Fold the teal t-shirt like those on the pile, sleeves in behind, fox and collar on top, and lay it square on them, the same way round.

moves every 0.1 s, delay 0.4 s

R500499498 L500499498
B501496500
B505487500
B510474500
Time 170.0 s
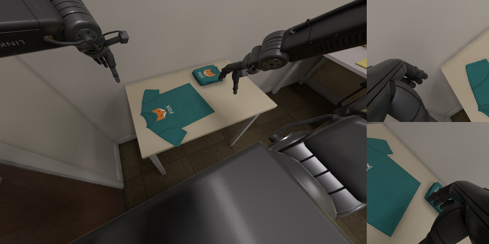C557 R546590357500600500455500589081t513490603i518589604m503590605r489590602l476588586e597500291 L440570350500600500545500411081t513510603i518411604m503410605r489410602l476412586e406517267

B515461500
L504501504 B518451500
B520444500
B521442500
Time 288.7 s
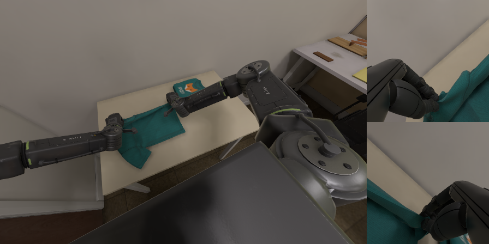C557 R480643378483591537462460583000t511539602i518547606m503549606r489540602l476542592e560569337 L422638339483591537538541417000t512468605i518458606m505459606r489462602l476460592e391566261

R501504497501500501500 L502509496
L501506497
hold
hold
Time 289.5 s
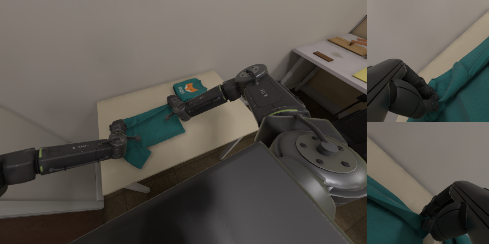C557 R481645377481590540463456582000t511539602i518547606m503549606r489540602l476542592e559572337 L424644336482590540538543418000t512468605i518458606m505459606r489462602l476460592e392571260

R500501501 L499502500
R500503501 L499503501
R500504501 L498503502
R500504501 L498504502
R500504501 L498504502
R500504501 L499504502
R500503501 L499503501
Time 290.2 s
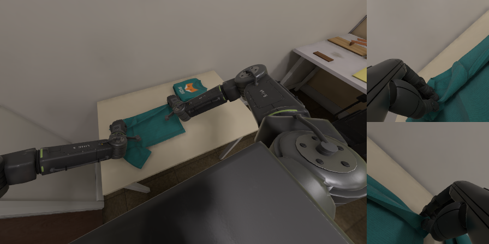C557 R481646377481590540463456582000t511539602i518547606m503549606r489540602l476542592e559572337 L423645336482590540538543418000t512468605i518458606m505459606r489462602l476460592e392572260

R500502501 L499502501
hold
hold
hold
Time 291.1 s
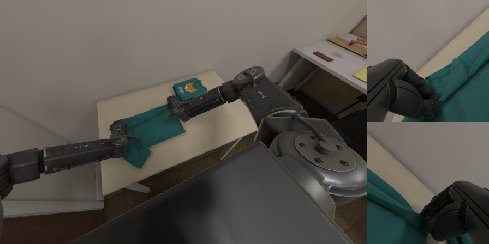C557 R481648378481590540463456582000t511539602i518547606m503549606r489540602l476542592e558574336 L423647338482590540538543418000t512468605i518458606m505459606r489462602l476460592e393573261

R501497497t501475501m500513500r501507498 L501497497499500499500t500520501i500484499m500485499
R501499496t501479500i500508500m500506500r501505499l501505499 L501497497498500499500r501494499l501494499
R501500496498500499500t501482499i500501499 L501498498t500504500l501498499
R501500496t500483500 L501498498498500499500t500503500
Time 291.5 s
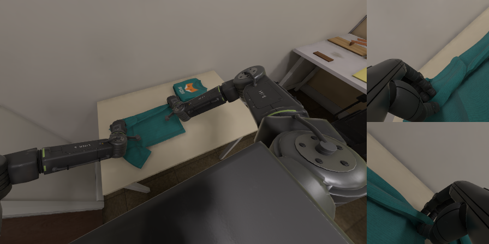C557 R481647378482590539462457582018t512527604i518557606m503558605r489560604l475561593e559573336 L423647337482590539538543418020t513476604i518442607m503443607r488441603l475440593e393573260

R501500497t500485500 L501497498
R502500497499500499500t500487500 L501497498499500499500
R502500497498500499500 L501497498499500499500
R502500496 L501497498t500499500
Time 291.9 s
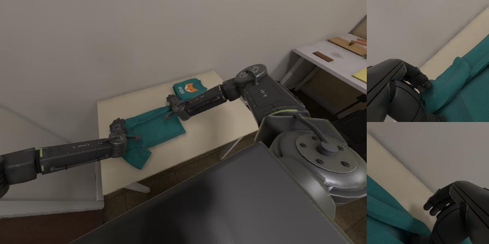C557 R481646377483591538462459583042t513512603i517568605m503568605r490567602l476569592e559572337 L423646337483591537538541417044t513489605i517432606m503433605r489432602l477431592e392572260

R502500496t500492500 L501497498498500500500
R502499496499500500500t500494500 L501497498498500500500
R501499497499500500500t500496500 L501497498
Rt500498500 L501498498499500499500
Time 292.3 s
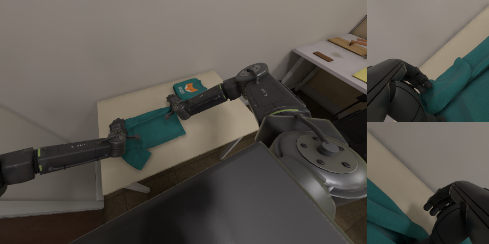C557 R482646376484592536462461584048t513507604i517567605m503568605r490568602l476570592e560571337 L423645336484592536538540417045t513490605i517432606m503433605r489432602l477430592e392571260

Rt500500501
Rt500501500
Rt500502500
R501500499t500503500
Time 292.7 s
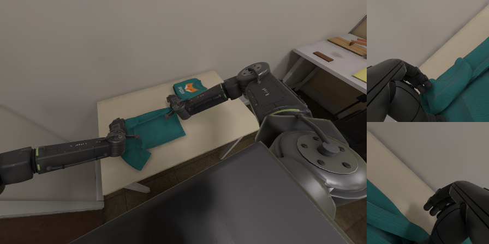C557 R482645376484592535462462584051t513504604i517567605m503568605r490568602l476570592e560570337 L423645336484592535538538416044t513489605i517432606m503433605r489432602l477430592e392570260

Rt500503500
R501499499t500499500i500505500m500505500r500505500l501505500 L500498499t500503500i500497500m500497500r500497500l500497500
R502493498498500499500e500492502 L500494498499500500500t500504500i500496500m500495500r500495500l500496500
R503487497497500498500e502485503 L501489498497500499500m500496500
R505483494495500497500 L501485496496500498500
R506481491494499497500t500500501l500501500 L501483495494500497500l500499500
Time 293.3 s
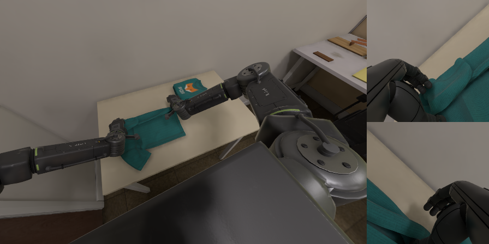C557 R482645375484593534462462584047t513507604i517567605m503568605r490568602l476570592e560570337 L424644335485593534539537416044t513489605i517432606m503433605r489432602l477430592e391570260

R506482485492499496500t500501500 L501483491493500497500
R506483480491500496500 L501484487492500496500
R505486473490500496500l499501500 L501486482491500496500
R504488469490500496500 L501488478491500496500
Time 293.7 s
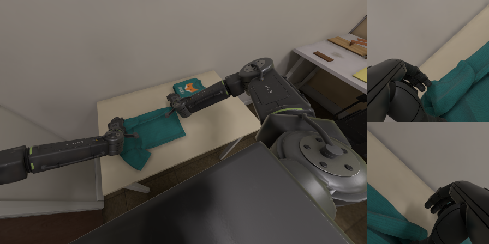C557 R483642374486594531461466585054t512506604i517572605m503572605r490572602l477575592e561567337 L424642335486594532539535415052t513493605i518428606m503428605r489427602l477426592e391568259

R503493465490500496500 L501491477490500496500e492484491
R501497464490500496500 L501495477490500496500e493485492
R498502463491500496500 L499502479489500496500
R496506463491500496500e487499503 L498508480489500495500
